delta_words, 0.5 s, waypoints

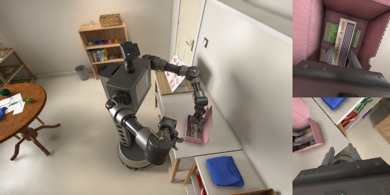R 169 964 449, 43 90 -7, -37 11 -92, 44. L 364 1093 655, -7 97 -25, -96 0 28, 43. Base. Camera 1127, -4 72 69, 100 5 0

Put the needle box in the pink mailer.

R right 54 up 23 away 23 tipnear 3 ccw 12 tipleft 4 L up 11 away 1 open 15 B500500500
